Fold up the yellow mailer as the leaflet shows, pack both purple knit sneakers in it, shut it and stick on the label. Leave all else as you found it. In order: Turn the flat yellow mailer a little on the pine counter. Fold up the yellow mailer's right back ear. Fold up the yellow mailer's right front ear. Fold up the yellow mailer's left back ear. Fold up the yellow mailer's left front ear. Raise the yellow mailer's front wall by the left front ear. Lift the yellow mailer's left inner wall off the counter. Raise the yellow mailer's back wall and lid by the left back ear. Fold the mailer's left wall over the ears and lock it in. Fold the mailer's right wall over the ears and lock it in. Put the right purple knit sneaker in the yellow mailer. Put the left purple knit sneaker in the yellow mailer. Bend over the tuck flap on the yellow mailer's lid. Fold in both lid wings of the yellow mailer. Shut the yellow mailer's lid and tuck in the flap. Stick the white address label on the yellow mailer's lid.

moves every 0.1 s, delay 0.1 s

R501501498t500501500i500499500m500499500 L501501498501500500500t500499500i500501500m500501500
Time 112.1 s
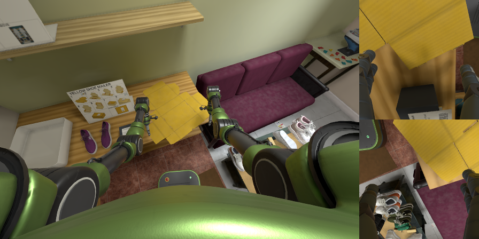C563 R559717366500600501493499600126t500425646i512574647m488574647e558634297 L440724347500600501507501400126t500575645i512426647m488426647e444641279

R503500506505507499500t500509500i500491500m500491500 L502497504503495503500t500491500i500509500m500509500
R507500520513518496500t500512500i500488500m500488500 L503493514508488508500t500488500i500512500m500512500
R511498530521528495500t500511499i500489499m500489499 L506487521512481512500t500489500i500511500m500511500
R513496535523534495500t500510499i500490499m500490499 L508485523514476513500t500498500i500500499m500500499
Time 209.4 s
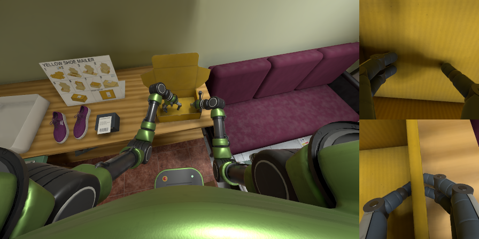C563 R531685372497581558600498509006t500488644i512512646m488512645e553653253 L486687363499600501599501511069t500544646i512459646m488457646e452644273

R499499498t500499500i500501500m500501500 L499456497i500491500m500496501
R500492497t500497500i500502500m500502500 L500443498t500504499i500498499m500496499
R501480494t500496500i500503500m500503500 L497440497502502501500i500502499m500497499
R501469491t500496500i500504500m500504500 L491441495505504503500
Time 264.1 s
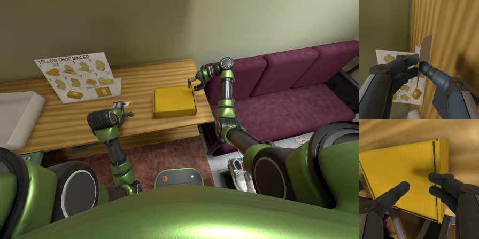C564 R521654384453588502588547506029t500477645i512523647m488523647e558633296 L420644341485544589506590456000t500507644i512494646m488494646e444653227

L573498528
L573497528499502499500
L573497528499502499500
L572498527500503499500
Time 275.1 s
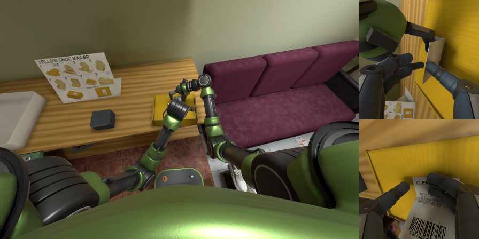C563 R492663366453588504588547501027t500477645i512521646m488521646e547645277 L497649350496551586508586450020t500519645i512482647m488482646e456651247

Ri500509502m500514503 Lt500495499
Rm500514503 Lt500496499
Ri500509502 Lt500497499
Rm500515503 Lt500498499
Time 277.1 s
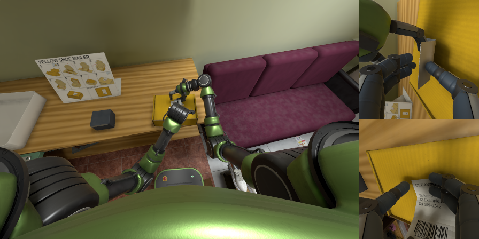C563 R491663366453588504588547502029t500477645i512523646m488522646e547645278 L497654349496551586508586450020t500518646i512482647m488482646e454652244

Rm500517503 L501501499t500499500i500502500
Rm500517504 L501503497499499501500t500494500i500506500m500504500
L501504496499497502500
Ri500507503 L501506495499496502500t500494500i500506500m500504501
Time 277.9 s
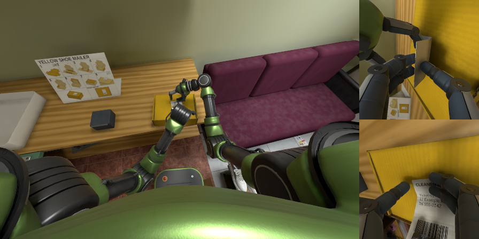C563 R491662366453588504588547501031t500477645i512525648m488524648e547644278 L497656347489552585509586449001t500508646i512491647m488489647e455652245

R507494523i500502500 L501503497500498502500i500501499m500506499
R507499523i500496498m500508500 L500502497t500496498i500504498m500502499
R506504518i500494498m500504500 Lt500492496i500507497m500504498
R503507510m500499499 Lt500489494i500510496m500506497
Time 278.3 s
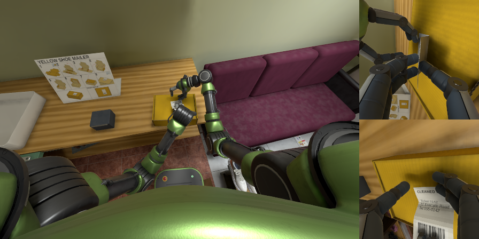C564 R493660373453588505588547500037t500477645i512527648m488534649e547641284 L497657346486552584508586449000t500507646i512492647m488492647e455652244

R501508504i500497499m500497499 L500501499
R499507501m500498499 L499499504501500500500m500508496
Rm500498500 L498496509502500500500
Rm500499500 L498493513m500507497
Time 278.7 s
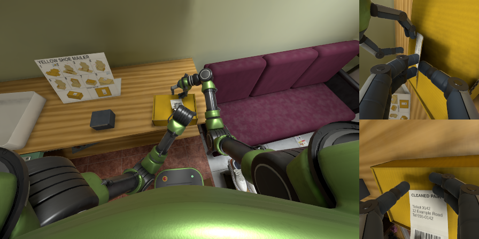C563 R494662375453588505588547500031t500477645i512523647m488527647e547641285 L497657347486551585508586449000t500506645i512493647m488492646e455652245

Rm500499501 L497490514t500491496
L498486513
R499502498m500500501 L498482511
Rm500500501 L498479512502500500500
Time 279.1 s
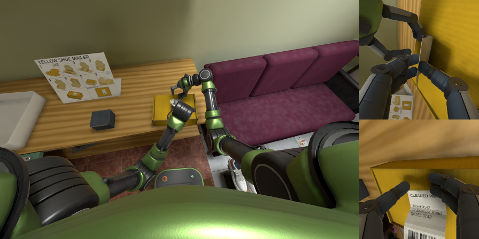C564 R494662375453588505588547500030t500477645i512523646m488523647e547641285 L496653351486550585508586450000t500506645i512494647m488492646e458650249

L497478513503500500500
L498479511504501500500
L499481507504502500500
L500486498504506500500
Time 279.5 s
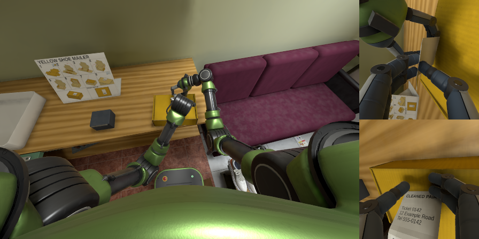C564 R494662375453588505588547500029t500477645i512523646m488522647e547641285 L495646356486548587508588453000t500506645i512494647m488492646e459649252

L501490491503509500500
Rm500502501 L502497485501510500500
L502502483500509501500
L502504487
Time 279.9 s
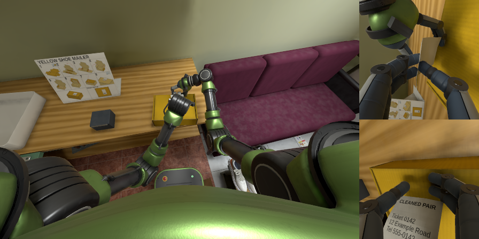C564 R494662375453588505588547500029t500477645i512522646m488522647e547641285 L496642354495545589504589455000t500506645i512494647m488492646e457650249

L501503493500503500500
hold
Rm500503501
hold
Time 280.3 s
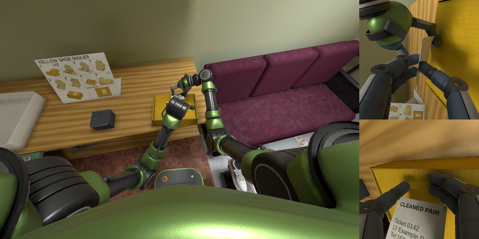C564 R494662375453588505588547500028t500477645i512522646m488522647e547641285 L496643351498546589502589454000t500506645i512494647m488492646e456651248

R498500499
R498497502500501501500 L500503498499500501500
R498492505500501502500 L500506498499499501500
R499487507501501504500 L500513499498499501500
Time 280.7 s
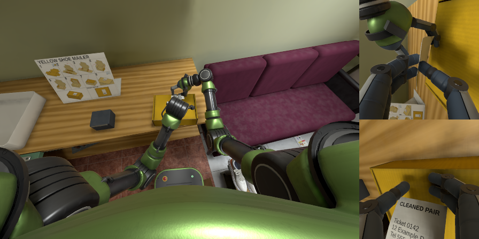C564 R494662376453588505588547500029t500477645i512522646m488523647e547641285 L496643351498546589502589454000t500506645i512494647m488492646e456651248

R499483505501500505500m500499499 L500518499497499500500
R500483498500500506500 L500523495497500500500
R500484490500500506500 L500524491497500500500
R500489480500500505500m500499500 L501526486496500500500
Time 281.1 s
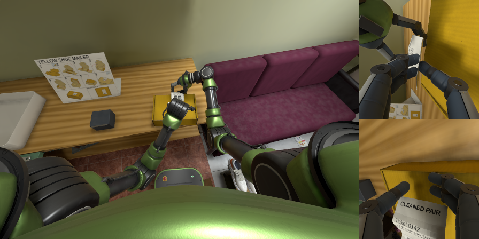C564 R493656377448585506585553499029t500477645i512522646m488523647e548640286 L496649351497549587501587451000t500506645i512494647m488492646e455651246

R499495472 L501525484495500500500
R499502467500500502500 L501524485494500500500
R499507465 L500523489494500500500m500508497
R499512467 L501519493495500500500
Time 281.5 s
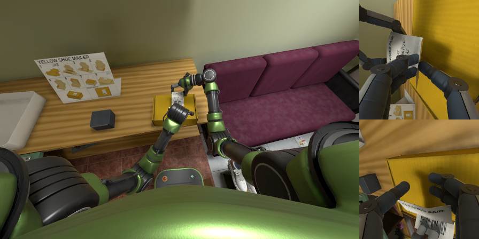C564 R493654370445583506583556499029t500477645i512522646m488523647e548643280 L496656347497553585501585447000t500506645i512493647m488492646e453652243

R500516470 L501515495496500500500
R500517478
R500517485 L500504497
R500515492 Lm500507497
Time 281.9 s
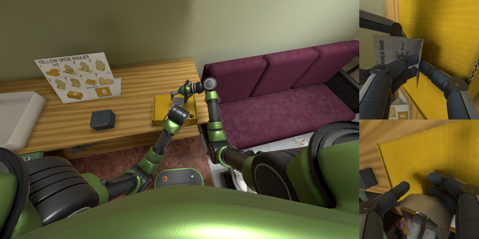C564 R493659360444583506583556499029t500477645i512522646m488522647e549648269 L497662345497557582501582443000t500506645i512494647m488493646e453652242

R500514496
R500511498
R499508499
R499507499
